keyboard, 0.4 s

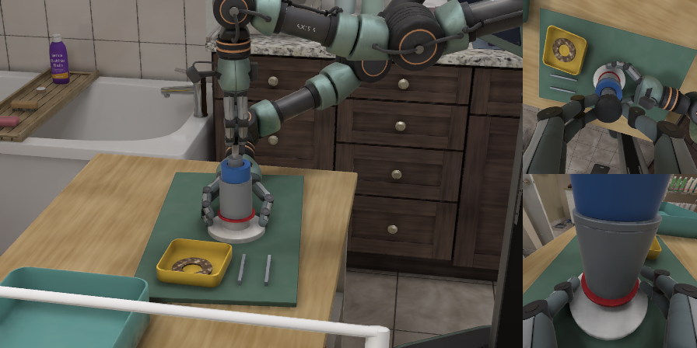R -48 723 1361, -3 41 -91, -99 -10 -2, 84, tips 0 -51 146, 12 50 146, -12 50 147. L -49 552 1361, 0 100 0, -11 0 99, 26, tips 0 21 144, 12 -22 145, -12 -22 145. Base. Camera 757, 0 42 91, 100 0 0

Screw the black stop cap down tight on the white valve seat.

L> d2 e48 x15
